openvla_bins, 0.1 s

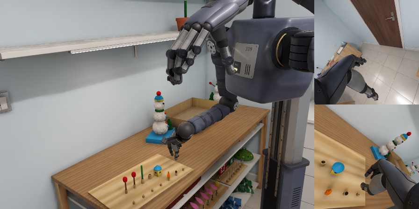R 84 255 1285, 10 90 43, -46 -34 82, 11, tips 15 28 124, 15 65 125, 7 44 74, -10 41 66, -21 39 60. L 83 -59 468, 5 95 30, 95 -14 29, 96, tips 15 12 123, 21 -106 124, 4 -106 125, -13 -107 122, -28 -104 102. Camera 1489, -5 -95 -30

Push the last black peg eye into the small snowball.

129 138 120 126 125 119 29 128 128 128 128 128 128 128 128 128 128 128 128 128 128 128 128 128 128 128 128 128 255 128 128 128 128 128 128 128 128 128 128 128 128 128 128 128
